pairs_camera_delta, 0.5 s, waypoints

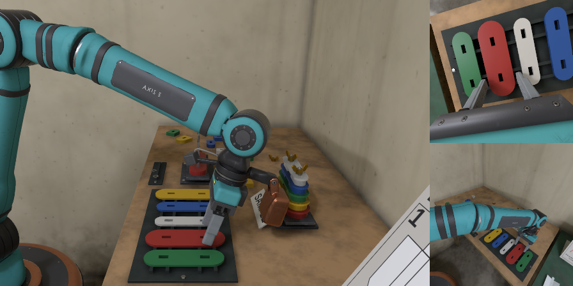R -14 180 779, -34 89 30, -4 -33 94, 63. Camera 465, 3 -94 -33

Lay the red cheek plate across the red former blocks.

position x=+0 y=+10 z=+3
